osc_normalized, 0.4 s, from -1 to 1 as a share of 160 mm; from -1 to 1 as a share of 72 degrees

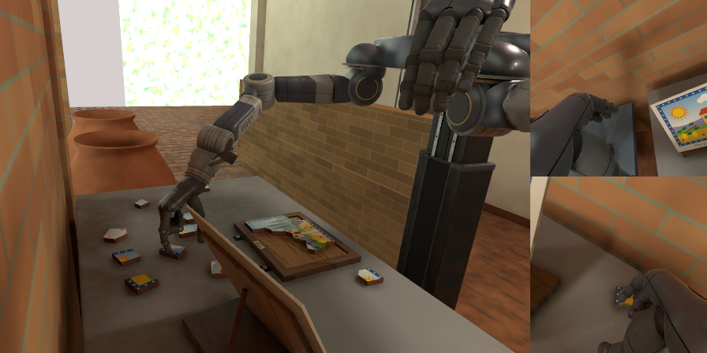R 627 43 89, -9 29 -95, 96 29 0, 39, tips 15 10 125, 15 84 125, 6 44 75, -10 40 66, -21 39 60. L 399 415 442, 1 -1 -100, -87 -50 0, 96, tips 15 12 123, 21 -106 124, 4 -106 125, -13 -107 122, -28 -104 102. Base. Camera 709 741 475, -33 -89 -32, -94 33 6

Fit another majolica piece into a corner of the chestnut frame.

[0.006, -0.012, -0.004, 0.000, 0.000, 0.000, 0.18, 0.000, 0.000, 0.000, 0.000, 0.000, 0.000, 0.000, 0.000, 0.000, 0.000, 0.000, 0.000, 0.000, 0.000, 0.000, 0.009, -0.019, 0.003, 0.000, 0.000, 0.000, -1.00, 0.000, 0.000, 0.000, 0.000, 0.000, 0.000, 0.000, 0.000, 0.000, 0.000, 0.000, 0.000, 0.000, 0.000, 0.000, 0.327, -0.495, 0.107]
